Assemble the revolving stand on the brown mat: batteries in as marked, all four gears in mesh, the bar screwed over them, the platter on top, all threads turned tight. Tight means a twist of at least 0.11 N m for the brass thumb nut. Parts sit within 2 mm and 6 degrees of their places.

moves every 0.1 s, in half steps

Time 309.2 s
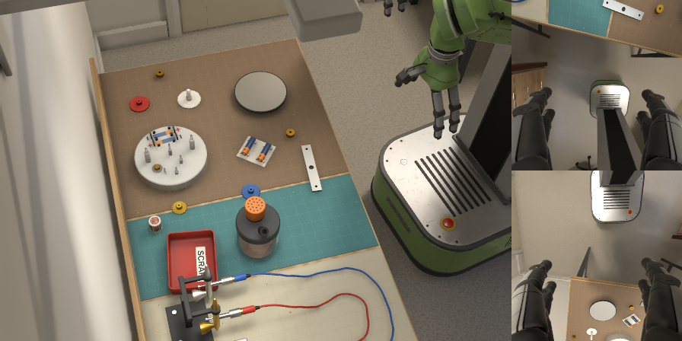C556 R575784567500600500543500410126t518426647i518574647m482574647r482426647e638748602 L592784481500600500457500590126t518574647i518426647m482426647r482574647e660747504

R502498501 L502498501
B502501499
R502500501 B508502498
B516504496
B524505494
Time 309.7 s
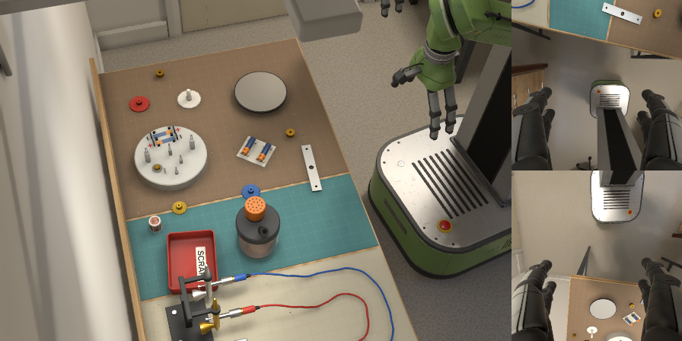C556 R572783565500600500542500409126t518426647i518574647m482574647r482426647e636748600 L588783479500600500458500591126t518574647i518426647m482426647r482574647e657747502

B531507491
B538509489
B545511488
B550511487
B553512485
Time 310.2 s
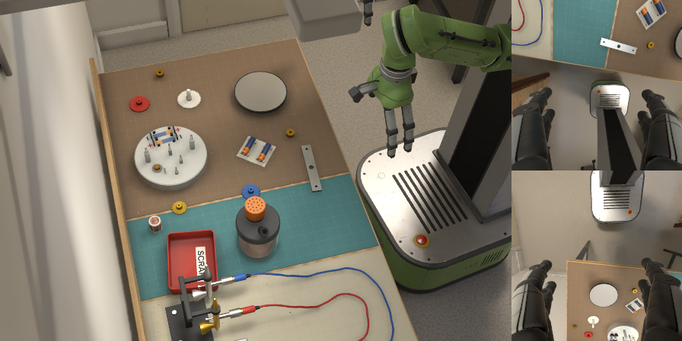C556 R553784554500600500538500408126t518426647i518574647m482574647r482426647e620748587 L565784468500600500462500592126t518574647i518426647m482426647r482574647e637747489

B556513484
B559513484
B560513484
B560514484
B559514484
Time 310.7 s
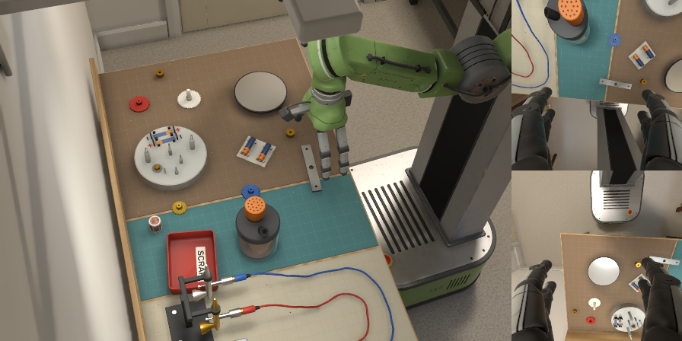C556 R526784542500600500533500405126t518426647i518574647m482574647r482426647e595748571 L533784454500600500467500595126t518574647i518426647m482426647r482574647e607747472

B556513485
B552512486
B548511487
L505498504 B543510488
B537508490
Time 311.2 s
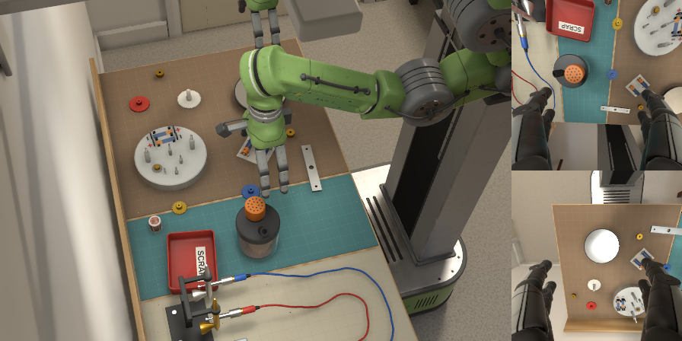C556 R504784532500600500528500404126t518426647i518574647m482574647r482426647e574748557 L506784445500600500472500596126t518574647i518426647m482426647r482574647e580747458

B530507492
B523505493
B515504495
hold
hold
